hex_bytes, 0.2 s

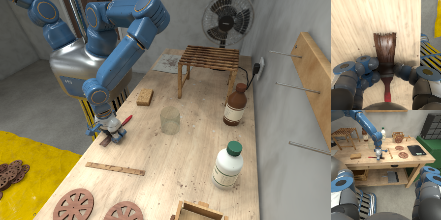R -688 227 557, 86 37 -34, -39 6 -92, 115, tips 0 -72 116, 15 70 117, -15 70 117. L -244 546 457, -1 100 0, -88 -1 48, 22, tips 0 24 106, 15 -21 109, -15 -21 109. Camera 559, -3 68 74, 100 4 0

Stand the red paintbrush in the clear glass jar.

8008008008008008000008008008008008008008008008007F47EE79680C8227EFEF7800800800800800800800800800
